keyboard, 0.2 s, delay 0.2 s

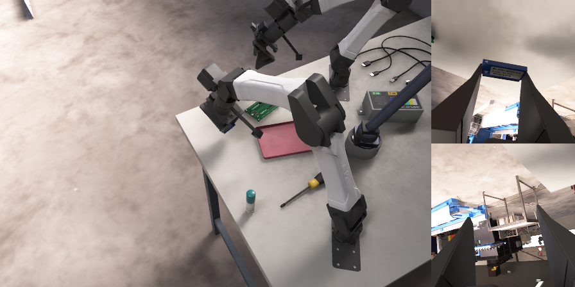R 100 785 980, -72 69 -3, 1 -3 -100, 75. L -13 833 718, -17 89 41, -77 14 -62, 47. Camera 894, -5 79 61, 100 6 0

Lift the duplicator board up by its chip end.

R> a5 f4 s21 i2 q5 l6 L> d18 r8 s6 i3 q5 l5 x10
